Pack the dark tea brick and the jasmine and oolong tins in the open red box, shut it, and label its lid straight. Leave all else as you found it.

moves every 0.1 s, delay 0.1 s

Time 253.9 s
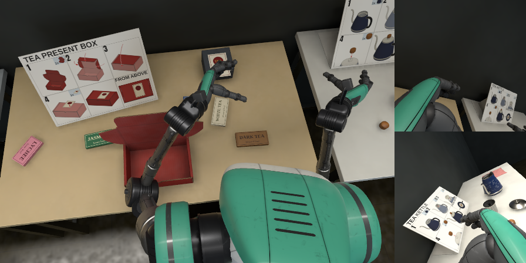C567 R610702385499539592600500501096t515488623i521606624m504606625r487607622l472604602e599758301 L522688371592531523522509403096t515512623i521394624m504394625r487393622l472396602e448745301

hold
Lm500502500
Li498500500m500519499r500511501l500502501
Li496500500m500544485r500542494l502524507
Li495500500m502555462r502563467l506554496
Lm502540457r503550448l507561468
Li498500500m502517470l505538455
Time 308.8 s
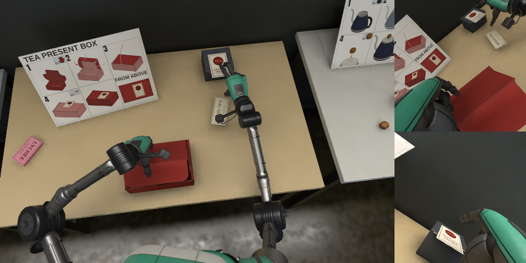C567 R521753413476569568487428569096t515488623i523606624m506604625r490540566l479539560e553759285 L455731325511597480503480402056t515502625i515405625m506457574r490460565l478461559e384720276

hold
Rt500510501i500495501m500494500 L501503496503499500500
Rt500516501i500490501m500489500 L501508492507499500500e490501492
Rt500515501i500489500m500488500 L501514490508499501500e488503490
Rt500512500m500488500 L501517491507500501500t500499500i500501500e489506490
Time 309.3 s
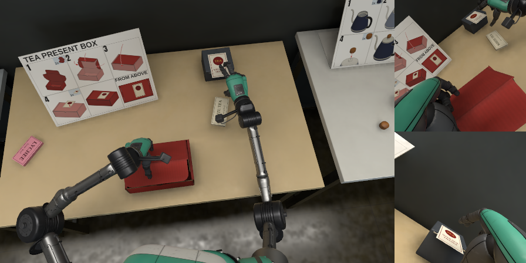C567 R521753413476569568487428569088t515497624i524599626m506600625r490540566l479539560e553759285 L456733324511598484503484401056t515502625i515405625m506457574r490460565l478461559e383721274

Rt500513500i500492499m500488500 L501518496508500501500t500498500i500504500
Rt500514500i500489500m500488500 L500518500510500501500t500493501i500508501m500500498r500499499l501500498
Rt500513500i500488500m500488500 L499517502512499502500m500500497r500499498
Rt500510500i500488500m500488500 L500516502512500502500t501492501i501506501l501500498
Rt500502500i500488500m500488500 L500515502511500502500t500493500m500500498r500500498
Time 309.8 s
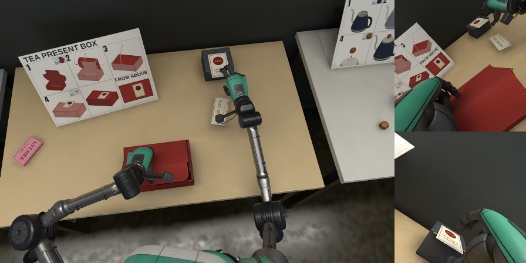C567 R521753413476569568487428569049t515518624i524582625m506581626r490540566l479539560e553759285 L456741323508600501504501400051t515500625i515411626m506457572r490460564l479461558e378724269

Rt500502500i500495500m500495500 L500516502510500501500
Rt500502500i500495500m500496500 L499516501510500501500i500502500
Rt500506499m500497499l500500499 L500515500509500502500t501494500i500503499
R500501502t500501500i500498500m500498500 L500514498507500502500i500503500
R500503504t500504499i500497499m500497499 L500512498506499501500l500499499
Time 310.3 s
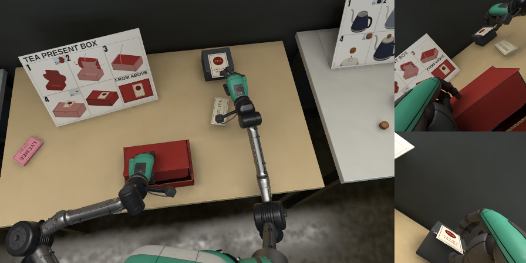C567 R521753413476569568487428569031t515524624i524571625m506570625r490540566l479539560e553759285 L456748323506598521503521402046t515497625i516414626m506457570r490460563l479461557e374729265

R499505506t500499500i500499500m500501500 L500511497502500500500
R498507507 L500509496498500500500t501497500i500502500
R498507507 L499507496496500500500t500499500i500501500l500501500
R499508507 L499504497496500500500t499501500i500501500l500501501
R499507507 L499503499t499501500i500501500
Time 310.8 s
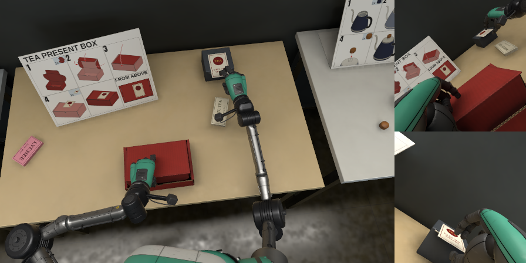C567 R520755415476569568487428569030t515525624i524569625m506569625r490540566l478539559e552758286 L456751321505597525503525403047t516496625i515412626m506457570r490460562l479460556e373731263

R499506507 Lt499501500i500501500
R498505506 L499502500498499500500
R499505505
hold
Li500503501
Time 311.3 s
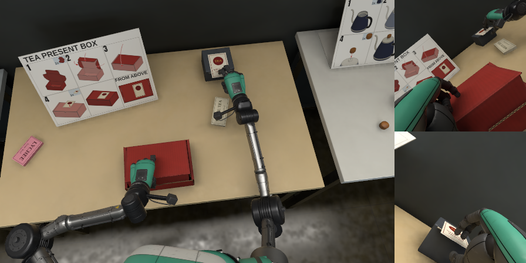C567 R520759419476569568487428569030t515525624i524569625m506570625r490540566l478539559e551755288 L456751321505597524504523403050t515499624i515410625m506457570r490460562l479461557e373731263

hold
Li500504501
L499503501498500500500t500501500i500502500
L500504500495500500500
L500505498491500499500
L500505497489500499500i500501501
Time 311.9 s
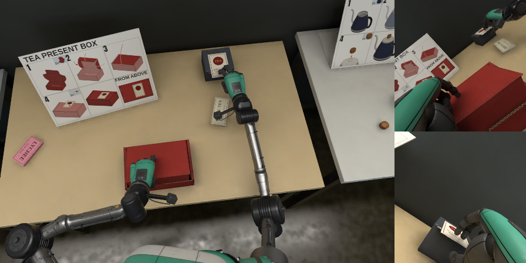C567 R520759419476569568487428569030t515525624i524569625m506570625r490540566l478539559e551755288 L456752321506597522503522402051t514499624i516410626m506457570r490460562l479461557e374731264

L500506497490500499500i500501501
L500506498491500499500
L500507499492500499500e501498502
L500507499493500499500
L500508499494500499500
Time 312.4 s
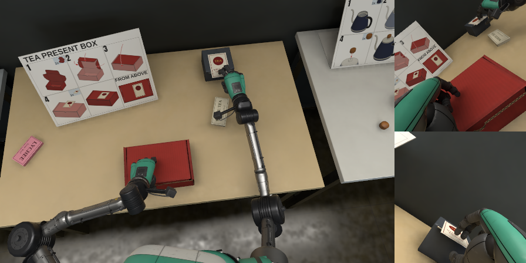C567 R520759419476569568487428569030t515525624i524569625m506570625r490540566l478539559e551755288 L456754319508599507504507400052t514499624i515408626m506457570r490460562l479461557e375730265

L500508499495500500500i500504500
L500508499496500500500i500505500
L500506499
L500500500500500500500i500507501
L499500500499500500500i501508501
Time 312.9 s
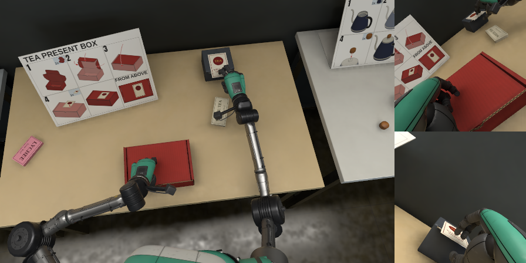C567 R520758418476569568487428569030t515525624i524569625m506570625r490540566l478539559e551755288 L456756319508600503504502400053t514499624i515406625m506457570r490460562l479461557e375731265

hold
hold
hold
hold
L500494500497500500500i500503500
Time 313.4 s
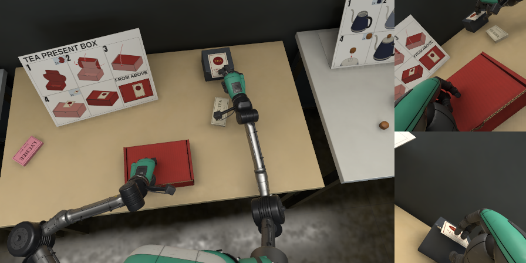C567 R520759419476569568487428569030t515525624i524569625m506570625r490540566l478539559e551755288 L456756319509600503504503400051t514499624i516411626m506457570r490460562l479461557e375731265

L500488499
L500489500i499497500m500500501r500500501
Li499494500m500500502r500500502l500500501
Lt500501500i499494499m500500503l500500502
Lr500500502
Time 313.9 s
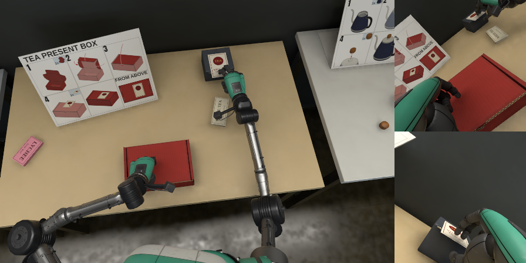C567 R520759419476569568487428569030t515525624i524569625m506570625r490540566l478539559e551755288 L456752319509600500504500400051t515499624i515410626m506457571r490460563l479461557e375729266

Lt500499500i500500499m500500502r500500502
R499500503 L498499502500500499500t500495501i500504501m500500501r500500501
R499500507 L496498504501500497500t500498500i500503500
R497500512 L493497507501499494500t500496500i500504500
R497500515t500501500i500497500m500498500 L492497509501499492500i500503500
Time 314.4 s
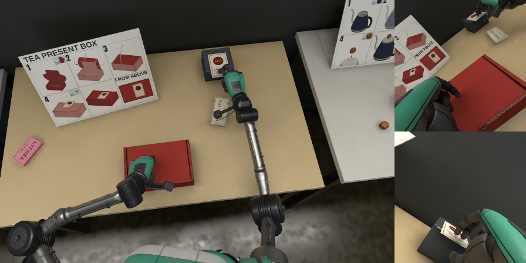C567 R520759420476569568487428569030t515525624i524569625m506570625r490540566l478539559e551754289 L455752320510599501504500400049t514497625i515410626m506457574r490460566l478461559e375729265

R496500514t500504500i500495500m500496500 L491496510501499491500t500497500i500505500
R498499511i500495500m500496500 L490496510501500491500t500495500i500505500
R499498507t500503500i500495500m500496500 L490496510501500491500t500491500i500504500
R501496503t500503500i500495500m500496500 L491496510501500491500t500490500i500505500
R501497500t500503500i500495500m500496500 L491497510501499491500t500491500i500505500
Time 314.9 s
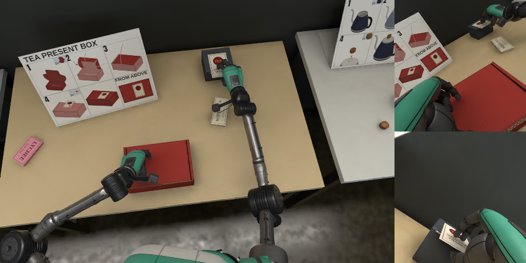C567 R518759426476569568487428569021t515528624i524563625m506565625r490540566l478539559e548745295 L451750325525597502505501400039t514491625i515416625m506457574r490460566l478461559e369730258

R501496499t500503500i500495500m500496500 L491496510501499491500t500497500i500507500
R500497498t500503500i500494500m500496500 L491497510501500492500t500498500
R500497498t500503500i500494500m500496500 L491496510501500492500t501495500i500507500
R500498498t500503500i500494499m500495500 L491497510501499491500t501490500
R501498498t500504500i500495499m500495500 L491496510501499491500t500489500i500507500
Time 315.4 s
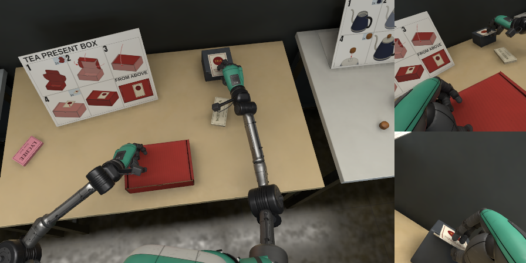C567 R518757426476569568487428569009t515533624i524555626m506559625r490540566l478539559e548746295 L447748330539592503505501400026t515482625i515425625m506457574r490460566l478461559e366731253

Rt500504500i500497500m500495500 L491497510501499491500t500495500
R500499499t500504500i500501500m500495500 L491496510501500491500t500495500i500507500
R500499498t500502500 L492497509501500492500t500495500i500506500
Rt500506498i498495498m500498498 L493497508501499493500i500506500
Rt502513495i497490497m500494496r500500497l501500497 L495498505t500495500i501506500
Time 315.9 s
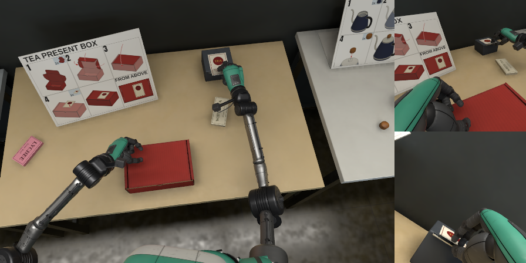C567 R519756425476569568487428569001t515537624i524553625m506553626r490540566l478539559e549746294 L443747336553585505506502400010t515471625i515435626m506457574r490460566l478461559e364732248

Rt502519492i497488495m499491494 Lt500494498i501507498
Rr500500497 Lt500498500i500502500
Ri497488495m499491495r500500497l501500498
Rl501501498
Ri497487495r500500497l500500498
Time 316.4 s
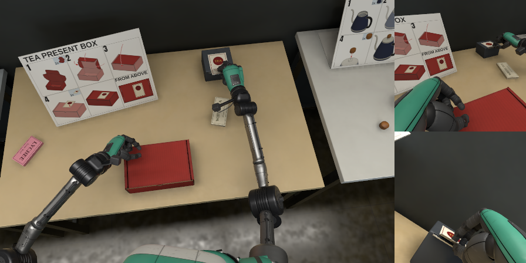C567 R518756425476569568488428568000t515540623i523551625m505552624r490540562l479539556e549747294 L442746337556583506508502400002t515465625i516440626m506457574r490460566l478461559e363733247

Rr500500497l500500498
R501499499500500500500l500500498
R500497499
R500492500500501501500i496488495m500492496r500501498l500501498
R500486502
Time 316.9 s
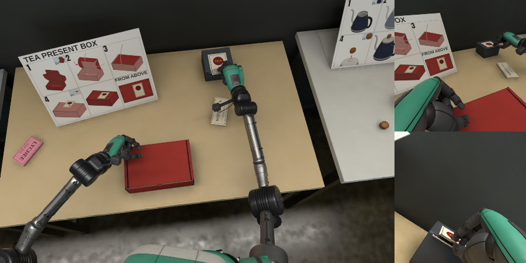C567 R519756426476569568488428568000t515539623i525551626m505551624r490540558l479540553e549747294 L442746337556583506508502400003t515466625i516440626m506457574r490460566l478461559e364733248

R499480504499501501500
R499476506m500493497r499501499l500501499
R498473509500501501500 L500499500500500499500
R498472510
R498469508r500502499
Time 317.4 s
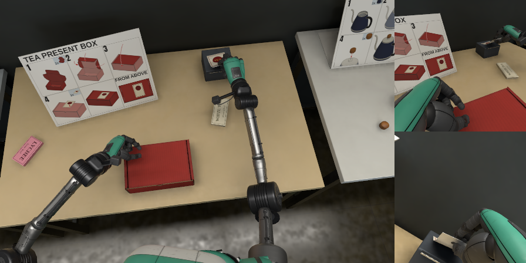C567 R518746428475569568490428569000t515540623i525549625m506551625r490541556l478541551e546741297 L442746337556582506508502400003t515466625i516440626m506457574r490460566l478461559e364733247

R498467504
R494470493
R490476481501500500500
R485487467502500500500
R480495456503500501500
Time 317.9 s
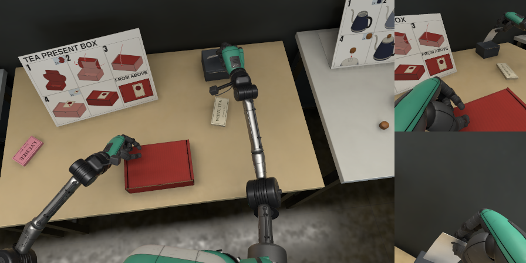C567 R515732427475569569491428569000t515540623i525549625m506551625r490543556l478542551e546738298 L442746337557582506508502400003t515466625i516440626m506457574r490460566l478461559e363733247

R477501450503501501500
R475502448504501501500
R474503448504500500500
R474503448503500500500
R475503448503500501500e501527473
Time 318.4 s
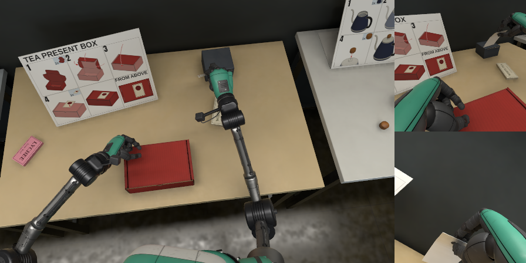C567 R503731403476564573492424564000t515540623i525549625m506551625r490543556l478542551e545761285 L442746337557582506508502400003t515466625i516440626m506457574r490460566l478461559e363733247

R474503447503500501500e504523474
R473504447503500500500e507519476
R472504447503500500500e500519475
R473503448503500500500e500516476
R473503448503499501500e500514477
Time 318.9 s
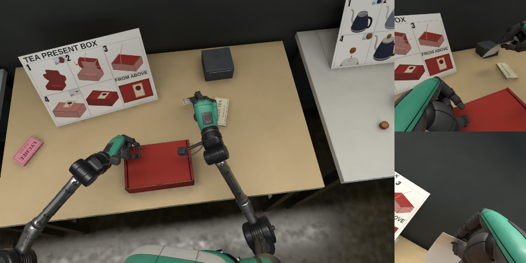C567 R490732376477559577493420559000t515540623i525549625m506551625r490543556l478542551e546773271 L442746337557582506507502400003t515466625i516440626m506457574r490460566l478461559e364733247

R473504448503499500500e503511480
R473505448502500500500e501510481
R473504448503500500500e497510480
R472503448503500500500e498507484
R473504449503500500500e496507485
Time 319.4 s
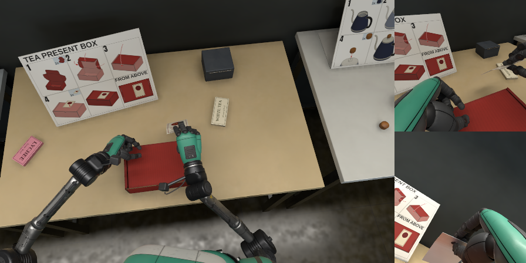C567 R477733350477554581494416554000t515540623i525549625m506551625r490543556l478542551e545780260 L442746337557582506508502400003t515466625i516440626m506457574r490460566l478461559e364733247

R476503453e497505490
R481504464501499500500e500502497
R487502476501499500500e501500500
R492502488 L500500500
hold
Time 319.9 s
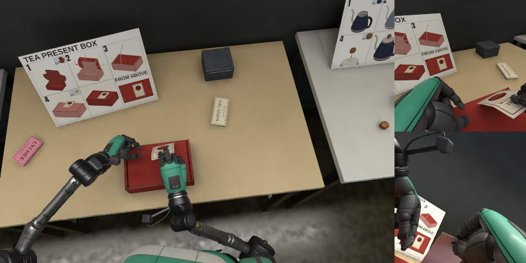C567 R466734329476550583495414550000t515540623i525549625m506551625r490543556l478542551e545782256 L442746337557582506508502400003t515466625i516440626m506457574r490460566l478461559e364733247

Rt503516494m499492495
hold
R500501500500500500500
R499504501500503502500e499500501
R498508501500505503500e497500501
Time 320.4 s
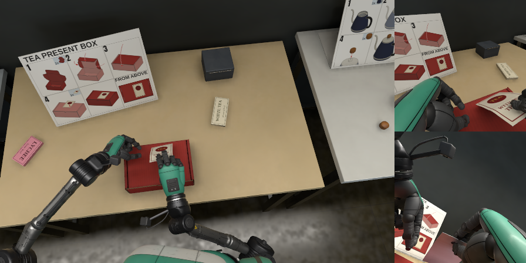C567 R465734329476550583494414551000t515540623i525549625m506551624r490543556l478542551e544782255 L442746337557582506508502400003t515466625i516440626m506457574r490460566l478461559e363733247

R498511502500506504500e495502497
R498512502500505504500
R499512500500503502500
R500512498 L500500500500501500500
R501513495
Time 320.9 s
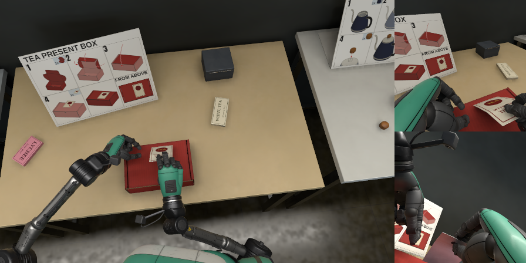C567 R464740329480549585504414551000t515540623i525549625m506551624r490543556l478542551e543783254 L442746337557582506508502400003t515466625i516440626m506457574r490460566l478461559e363733247

R501515492 L501500500
R502517489 L505500500e501498503
R502518489 L511501501e504499508
R501518492 L521502503
R501515495 L529503505
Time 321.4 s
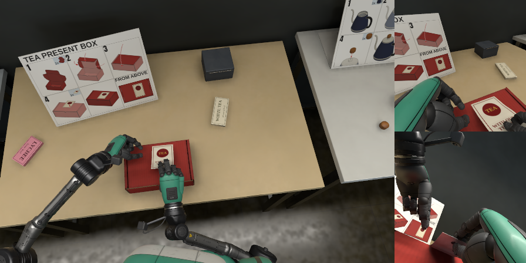C567 R465748325480549585503414551000t515540623i525549625m506551624r490543556l478542551e547784248 L444746337557582505507502400003t515466625i516440626m506457574r490460566l478461559e364732249

R501508497 L532505505
R500503499i496489495m500493496 L530508504
L523512503
Rt502513495i496492496m500494497 L516514502
Rt500504499i498497499m499498499 L508514501
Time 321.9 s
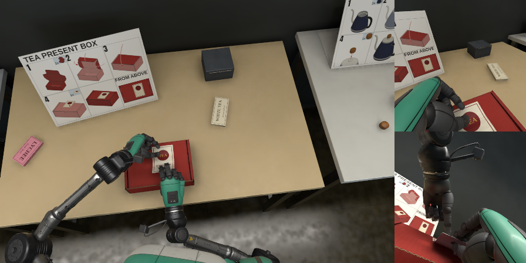C567 R465752324481549585503414551000t516540623i525549625m506551624r490543556l478542551e549784246 L458750340557582505506502400003t515466625i516440626m506457574r490460566l478461559e371737258

Rt500499500i500501500m499500500 L503512500
Ri501501500m500501500 L501509500
Ri501500500m500500499 L501507500
Ri500501500m500501500 L500505500
Rt500497500i500504500m499504500 Lt498501500
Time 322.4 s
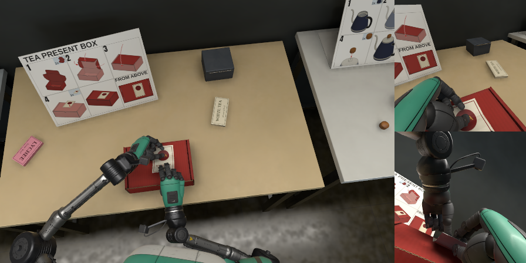C567 R465752324480549585503414551000t515538624i525550625m506552624r490543556l478542551e549784246 L461755340557582506507502400002t516465625i516440626m506457574r490460566l478461559e373739258

Rt500491500i500510500m500509501r500499502l500499501 Lt498502500
Rt500489500i500511500m500509500r500498506l501498505 Lt497502500i500501500
Rt500490500i499508500r500498504l500499504 L500504499
Rt500493500m501503500r500497504l501499506
Rt501496501r500499505
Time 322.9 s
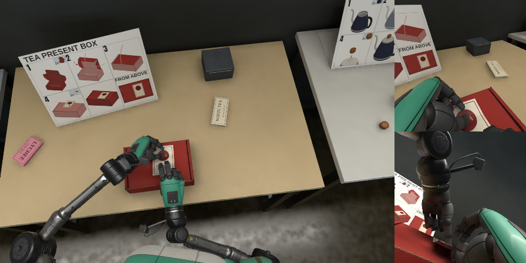C567 R465752324481549585503414551019t515527624i525561625m506561624r490541560l478540554e549784246 L461755340557582506507503400002t517465624i516441626m506457574r490460566l478461559e373740258

Rl501499504 Lt496502500
R500500499t501499501r500501503l500500502
R500500499 L500504499499500501500i500500499
R500500498t501500500r500500501 Lt496502500
R500500496t501501500 Lt495503500
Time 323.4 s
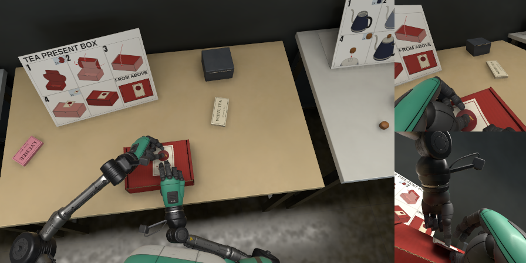C567 R465752324481549585503414551022t515525624i524562625m507563625r490540565l479539559e549784246 L461755340557582506507503400002t516465624i516440626m506457574r490460566l478461559e373740258

R500500494
R501499493t500501500 Li500499501
R501499495 L500504500t498498500i500501500
R501499497t500501500 Lt499492498i500505498m500500498r500500498l500500499
Lm500500497r500500497l501500498
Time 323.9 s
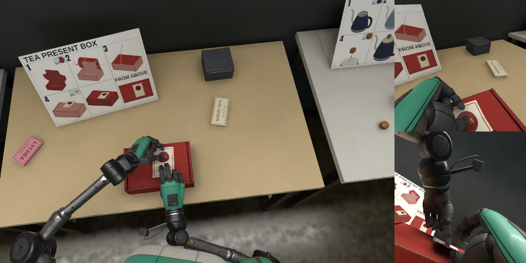C567 R465752321480549585503414551021t515527625i524562625m507563625r490540566l479539559e549784245 L461755340557582506507502400004t516468624i516441625m506457574r490460566l478461559e373739258

R501498498t500501500 Lt499492498m500500497l501500497
Li500501500m500500497r500500497
Rt500501500 Lm500500497l500499498
R500500501t500502500 Lr499499498
Rt500503500 Lt497504501i499495502m500500505r499500504l500500504
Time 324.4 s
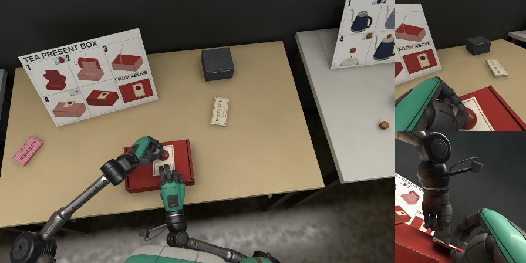C567 R465752321480549585503414551019t515528625i524562625m507563625r490540566l479539559e550784244 L461756340556582505507502400000t518462623i517446623m506457570r491460561l479461556e373740258

Lt497505502
R500500502 Lt496506502i499494502r500500504
Lt496507502i499494502
hold
Lt495507501i499494501
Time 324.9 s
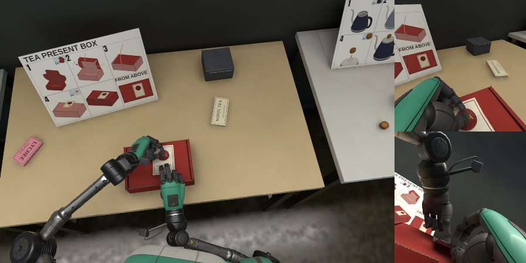C567 R465752321480549585503414551017t516531625i524562625m507563625r490540566l479539559e549784245 L461755340557582506507502400000t517463624i516443625m507457574r490460566l479461560e373740258

Lt495508501i499494501
R501500495e502499500 L500504499498500500500i499494501
R502500486e504500495 L500504499496500500500t495509502i499494502
R508497483e509500492 L500504500494500500500
R517492489e514498494 L500504500493500500500t495508501
